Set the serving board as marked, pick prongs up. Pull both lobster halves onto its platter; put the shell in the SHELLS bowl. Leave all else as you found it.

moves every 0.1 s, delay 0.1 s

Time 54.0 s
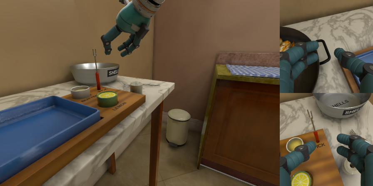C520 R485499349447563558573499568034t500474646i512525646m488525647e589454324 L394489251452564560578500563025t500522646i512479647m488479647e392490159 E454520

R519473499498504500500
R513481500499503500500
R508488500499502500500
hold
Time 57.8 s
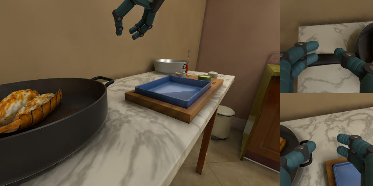C520 R491490349450564558576500565034t500474646i512525646m488525647e595450320 L394489251452564560578500563025t500522646i512479647m488479647e392490159 E454520

B501522507
B501519507
B501516506
R501500501 B500514505
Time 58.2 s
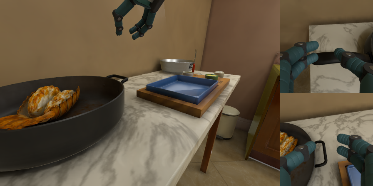C520 R491490349450564558576500565034t500474646i512525646m488525647e595450320 L394489251452564560578500563025t500522646i512479647m488479647e392490159 E454520

B500511503
B500507502
hold
hold
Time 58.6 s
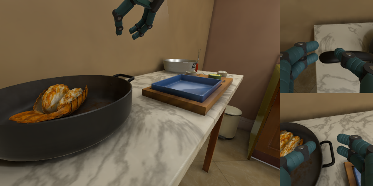C520 R491489349450564558576500565034t500474646i512525646m488525647e595450320 L394489251452564560578500563025t500522646i512479647m488479647e393490160 E454520

hold
hold
hold
R496501499499501499500t500496500i500504500m500504500 L502502503500501500500t500504500i500496500m500497500
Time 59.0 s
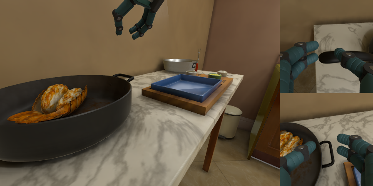C520 R491489349450564558576500565034t500474646i512525646m488525647e595450320 L394489251452564559577500563025t500522646i512479647m488479647e392490159 E454520

R492503498497502499500 L506503508500502500500t500512500i500488500m500489500
R484505497494504498500 L512506516501504501500t500520500i500480500m500481500
R477507496492505497500 L517509522501505502500t500525500i500475500m500475500
R469510493489507495500 L523513529501507502500t500527500i500473500m500473500
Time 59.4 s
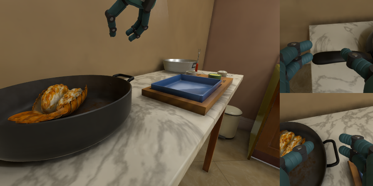C520 R485492347455570555579503561041t500470646i512529647m488529647e585452326 L399492257454563562581500559062t500540646i512461647m488462647e392492165 E454520

R463511492487509494500 L528515535501509502500t500523499i500475499m500474499
R461512491486509494500 L529516538502510502500t500517499i500483499
R461512491486509494500 L530516538502510502500e507512532
R462511491486509494500 L530516537502510502500e508510530
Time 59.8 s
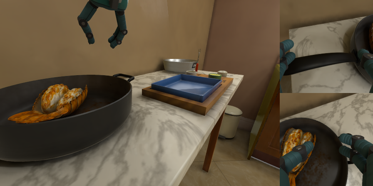C520 R469497344468584545587507549042t500470646i512529647m488529647e560457333 L411499273461561569588502548110t500564646i512437647m488437647e395498180 E454520

R462511491486509494500 L531516537502510502500t500501500e510511530
R461512491485510494500 L531517538501510502500e512512530
R461512492486510494500 L530516539501510503500e513511530
R461512492486509495500 L530516538502510503500e513510528
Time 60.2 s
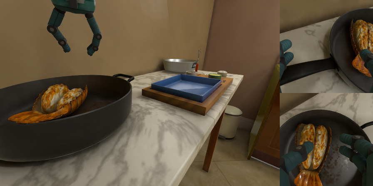C520 R453502340482594529594508534042t500470646i512529647m488529647e536459331 L424506290469558575594505535112t500565646i512436646m488436646e400503193 E454520

R463513492486508495500 L530517537502510502500e514510526
R468511493488508495500 L530516537502510502500e515509525
R473508494491507496500 L529515537502510502500e516507525
R481506496494504498500 L525513531501508502500e514505521
